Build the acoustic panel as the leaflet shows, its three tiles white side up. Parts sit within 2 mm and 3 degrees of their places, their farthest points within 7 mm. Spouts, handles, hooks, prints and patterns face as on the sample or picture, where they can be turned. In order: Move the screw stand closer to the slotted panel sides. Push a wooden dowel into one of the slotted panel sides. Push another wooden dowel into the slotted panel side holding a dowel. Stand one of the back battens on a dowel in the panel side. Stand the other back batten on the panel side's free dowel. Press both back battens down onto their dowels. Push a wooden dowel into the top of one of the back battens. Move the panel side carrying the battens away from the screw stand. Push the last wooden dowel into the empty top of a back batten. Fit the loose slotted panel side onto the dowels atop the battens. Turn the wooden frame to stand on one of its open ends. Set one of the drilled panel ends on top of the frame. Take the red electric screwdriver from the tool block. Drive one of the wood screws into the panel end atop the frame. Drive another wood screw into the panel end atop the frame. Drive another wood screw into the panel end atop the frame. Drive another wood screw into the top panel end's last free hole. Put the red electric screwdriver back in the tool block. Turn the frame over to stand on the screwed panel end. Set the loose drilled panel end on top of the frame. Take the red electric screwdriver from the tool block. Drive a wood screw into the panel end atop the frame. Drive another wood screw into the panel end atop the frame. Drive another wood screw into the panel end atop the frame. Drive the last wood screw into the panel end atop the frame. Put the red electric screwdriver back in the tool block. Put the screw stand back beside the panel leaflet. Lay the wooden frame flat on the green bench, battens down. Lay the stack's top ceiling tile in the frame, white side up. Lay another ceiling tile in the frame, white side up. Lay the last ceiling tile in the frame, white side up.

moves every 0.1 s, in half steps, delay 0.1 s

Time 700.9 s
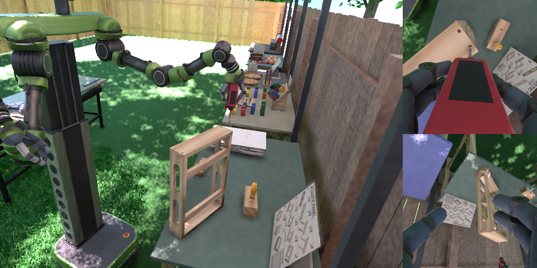C528 R378626434554582518461505592055t500463645i512535646m488536647e334655484 L542611549500600501599500512035t500525644i512474646m488474646e458595585

L498468506
L498450506
L496438505
L492434499
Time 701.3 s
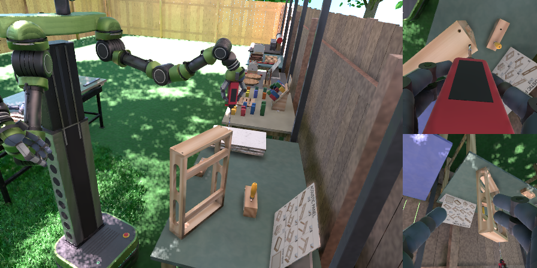C528 R379626434554582518461505592055t500463645i512535646m488536647e334655484 L543606549499600501599501512035t500525644i512474646m488474646e459591585

L484434491498502499500
L462436467498504499500
L440442441500508500500
L418452414500512500500
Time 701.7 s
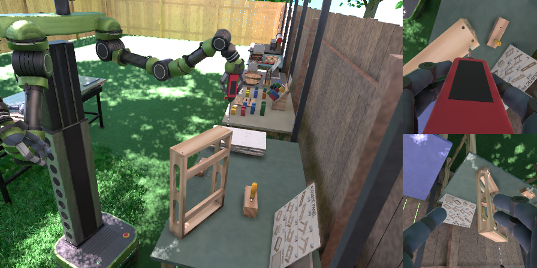C528 R378626434554582518461505592055t500463645i512535646m488536647e334655484 L538596544500600500600500510035t500525644i512474646m488474646e458586582

L403462399500514500500
L395472392500514500500
L392480389500514500500
L392486389500514500500
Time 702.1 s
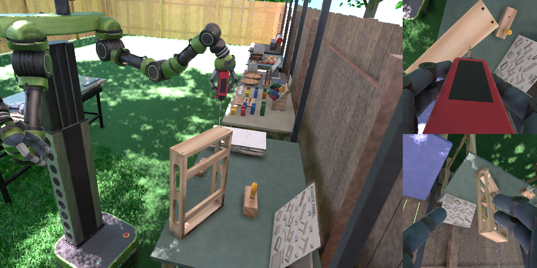C528 R378626434554582518461505592055t500463645i512535646m488536647e334655484 L525592529500600500600500503035t500525644i512474646m488474646e452587573

L392492389500514500500
L392496390500514500500
L392500390499516502500
L392504389499516502500
